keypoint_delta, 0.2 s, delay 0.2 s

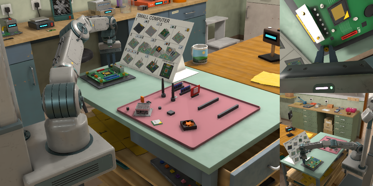R -183 589 1691, 0 100 0, -98 0 -22, 14. Base. Camera 626, -2 41 91, 100 6 0

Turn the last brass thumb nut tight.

R499500499517501498485501504 B500500500
